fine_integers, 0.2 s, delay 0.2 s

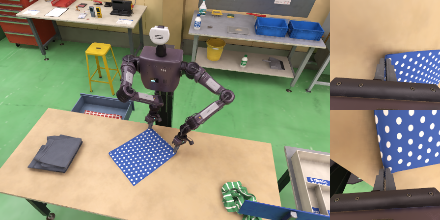R 254 -48 828, 19 -16 -97, 75 -61 25, 3. L 440 184 829, 32 -26 -91, 71 -57 41, 3. Base. Camera 1370 258 2217, -69 -12 -72, -18 98 1
25373,-4829,82838,26263,12533,1587,267,43957,18390,82944,24773,11924,2517,256,0,0,0

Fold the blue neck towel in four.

24867,-4351,81930,26304,12545,1580,381,43329,18863,82033,24779,11932,2508,249,13,1,0
